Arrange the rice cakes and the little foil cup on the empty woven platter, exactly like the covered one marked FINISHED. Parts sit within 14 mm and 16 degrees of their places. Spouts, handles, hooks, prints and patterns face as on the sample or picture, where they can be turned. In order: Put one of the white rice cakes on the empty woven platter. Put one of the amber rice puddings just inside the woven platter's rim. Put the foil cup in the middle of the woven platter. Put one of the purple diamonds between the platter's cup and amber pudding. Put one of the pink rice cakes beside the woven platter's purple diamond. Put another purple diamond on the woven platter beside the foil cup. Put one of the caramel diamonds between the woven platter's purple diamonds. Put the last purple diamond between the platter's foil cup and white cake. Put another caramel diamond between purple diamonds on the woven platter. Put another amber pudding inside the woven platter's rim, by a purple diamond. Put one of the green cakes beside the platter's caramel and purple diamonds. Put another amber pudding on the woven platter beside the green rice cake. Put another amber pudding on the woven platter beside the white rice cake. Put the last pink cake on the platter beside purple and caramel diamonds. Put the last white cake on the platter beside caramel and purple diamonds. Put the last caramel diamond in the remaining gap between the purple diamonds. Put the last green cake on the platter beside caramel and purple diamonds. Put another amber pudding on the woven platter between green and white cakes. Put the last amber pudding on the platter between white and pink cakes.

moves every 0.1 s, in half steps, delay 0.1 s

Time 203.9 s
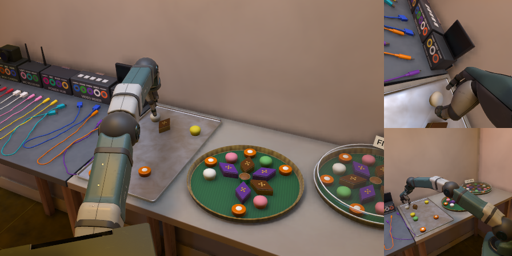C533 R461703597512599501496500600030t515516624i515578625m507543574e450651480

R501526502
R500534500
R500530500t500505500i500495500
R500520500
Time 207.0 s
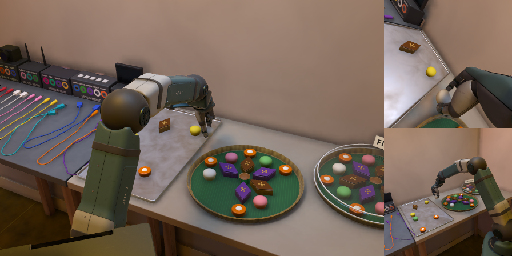C533 R509697547511599497530500595019t515523624i515570625m507543569e461617445

R584500417498520501500
R584502417498520501500
R584504417500520500500
R584504417500522500500
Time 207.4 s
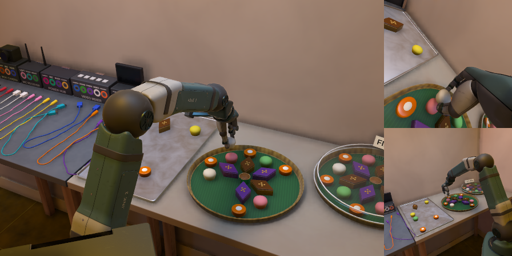C533 R525697531510599495543500590019t515523624i515570625m507543569e464614437

R584504417500522500500
R584506417498520501500
R582510418497520499500
R577510422499520498500
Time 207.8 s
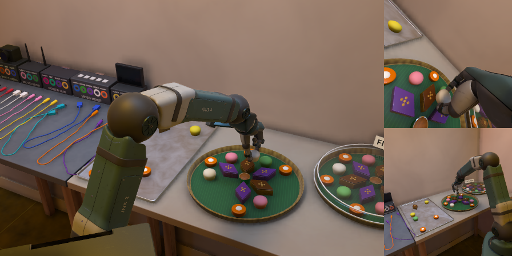C533 R542698514509599494557500582019t515523624i515570625m507543569e467613432

R571512428500518500500
R555516443500514500500
R538518460500510500500
R520512480
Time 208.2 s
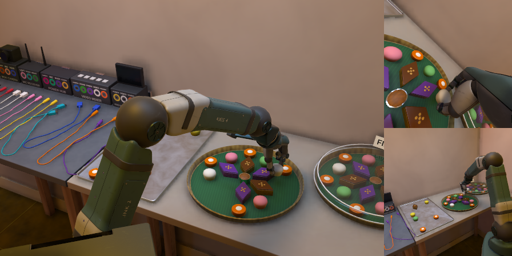C533 R555701500509599492567500575019t515523624i515570625m507543569e471614429

hold
R503498497
R501498497
hold
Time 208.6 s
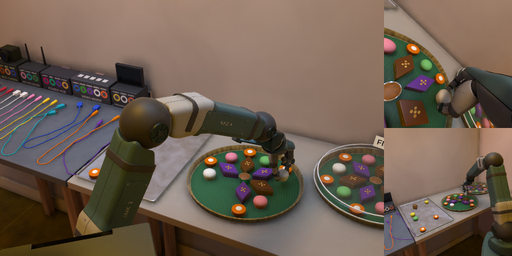C533 R558702498509599492568500573019t515523624i515570625m507543569e473614429

R500500500500500500500
R500508500
R503520501
R503530503
R503534501
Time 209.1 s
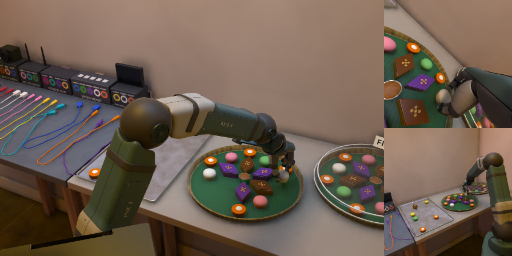C533 R558704498509599492568500573019t515523624i515570625m507543569e473614429

R500528500
R499518498
R500510500t500502500i501498500
R500506500t499500500i500499500
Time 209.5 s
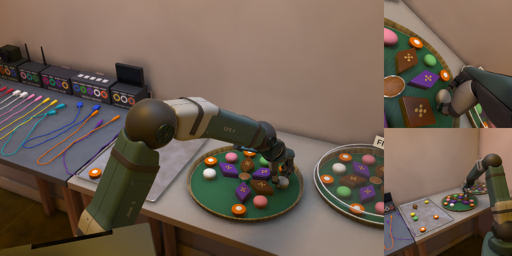C533 R558710498509599492568500573019t515523624i515570625m507543569e475616430

Rt500498500i500502500
Rt500496500i499505500
Rt501496500i500505500
Rt500497500i500504500m500500501
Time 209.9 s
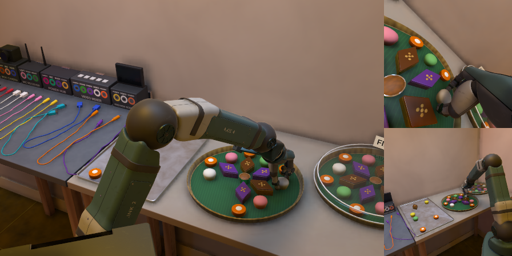C533 R558711498509599492568500573023t515520624i515573625m507543569e475616431

Rt500498500m500500503
Rm500500504
Rt500499500i500501500m500500504
hold
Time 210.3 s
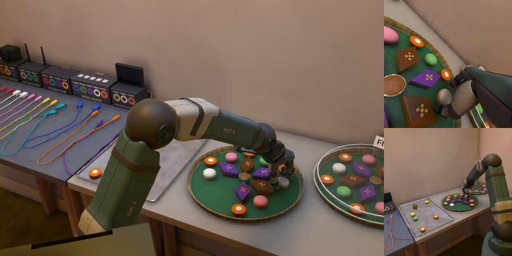C533 R558711498509599492568500573027t515518624i515576625m507543572e475616431

hold
R500488500
R500476500
R500464500
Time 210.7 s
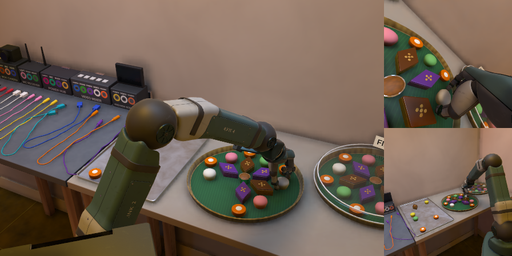C533 R558709498509599492568500573027t515517624i515577625m507543574e475616430

R495460504500498500500t500498500i500501500
R477462519499492498500
R457468540499484496500
R439478559498476494500
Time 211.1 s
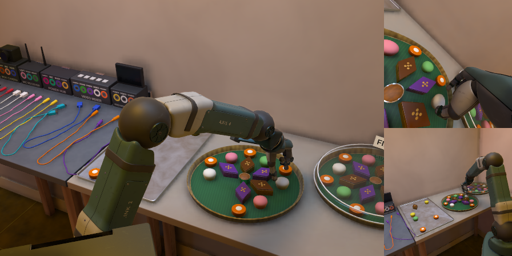C533 R555702500510599492566500575029t515516624i515577625m507543574e472614429

R425484569499472492500
R417490574499470492500
R416492577499468492500
R416496579499468492500
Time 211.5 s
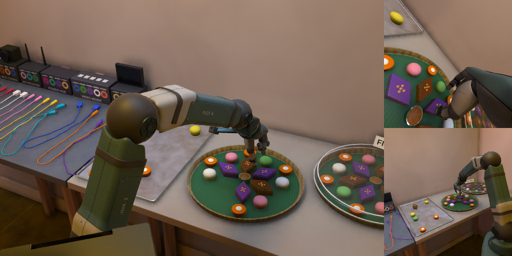C533 R541698514517598493549497587030t515516624i515578625m507543574e466612430

R416496579499468492500
R414496577501470491500
R414498577501470491500
R413500576501470491500
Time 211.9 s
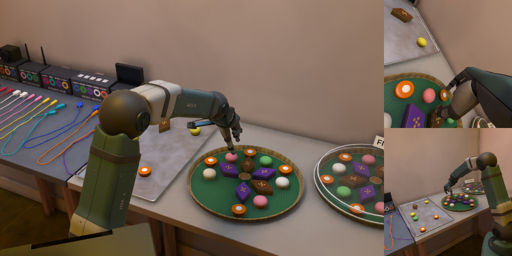C533 R525697530525597497529495596030t515516624i515578625m507543574e462613434

R413500576503470490500
R415500575503470490500
R415502575503472490500
R416504577505472490500
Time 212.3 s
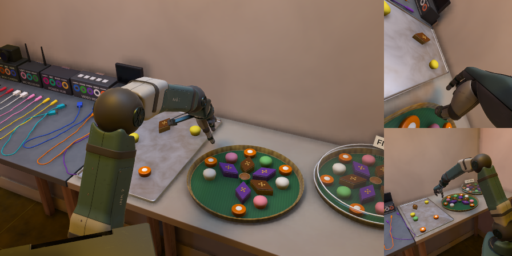C533 R506697547533594505505493600030t515516624i515578625m507543574e458615441

R415504575505472490500
R414504573505474490500
R415506575505474490500
R415508575507474489500
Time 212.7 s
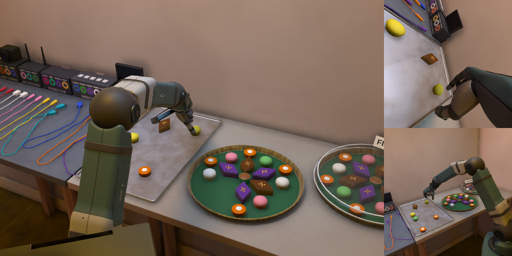C533 R492698561537592513487491599030t515516624i515578625m507543574e455617447

R414510573507474489500
R419512569507478491500
R427514562507480491500
R445518546506484493500
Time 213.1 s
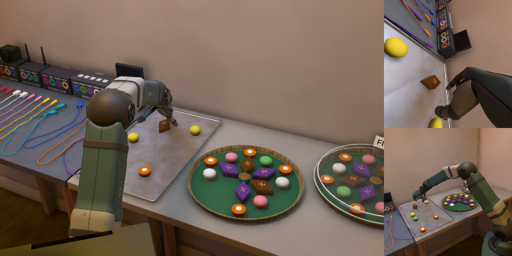C533 R476700576541588523470489595030t515516624i515578625m507543574e452622456

R463518531505490496500
R480512516
R491506505500498500500
hold
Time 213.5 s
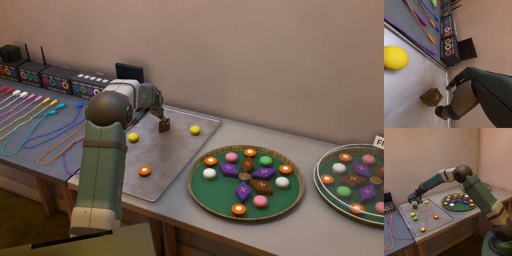C533 R470703582542586528464488592030t515516624i515578625m507543574e449626461

hold
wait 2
R500510500
R502522499
R502530499
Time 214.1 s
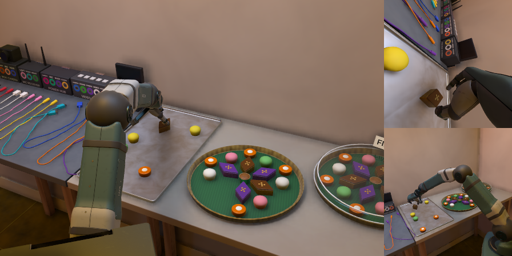C533 R469704582542586528463488592030t515516624i515578625m507543574e449627461

R500530500t500505500i500495500
R499522498
R500514500t500505500i500495500
R500506500t500504500i500495500
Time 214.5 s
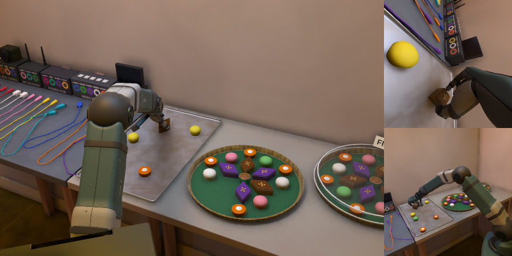C533 R469709582542586528464488592025t515519624i515574625m507543574e450628463

Rt500499500i500499500
Rt501503500i501496500m499500499
Ri501497499m500500497
Rt501505499i501496499m500500497
Ri500496499m500500497
